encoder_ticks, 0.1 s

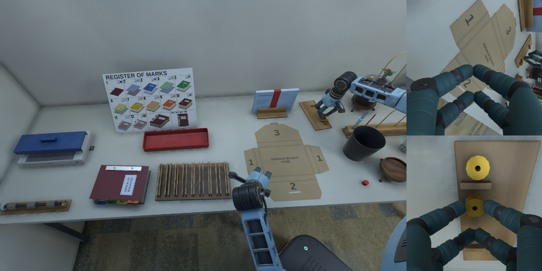R joints 49 56 -55 57 70 -74 -63, 521 -512 36, 7 -4 -100, 52 86 0, 15, tips 18 -15 129, 19 16 131, -19 5 126, -19 -5 126. L joints 19 20 -15 110 -120 91 -41, 478 77 169, 18 -66 -73, 20 -70 69, 0, tips 19 5 130, 19 -8 130, -19 -7 130, -19 6 130. Torso joints 739. Base. Camera 349 437 909, 45 -37 -81, -67 -74 -3
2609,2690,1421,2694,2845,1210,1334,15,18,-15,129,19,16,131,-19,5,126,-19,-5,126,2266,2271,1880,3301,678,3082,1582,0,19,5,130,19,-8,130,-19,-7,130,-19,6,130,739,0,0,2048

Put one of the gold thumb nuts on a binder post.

2628,2719,1432,2741,2849,1165,1350,1,18,9,117,19,-20,107,-19,-19,109,-19,19,109,2266,2271,1880,3301,678,3082,1582,0,19,2,130,19,-4,129,-19,-4,129,-19,3,129,740,0,0,2048
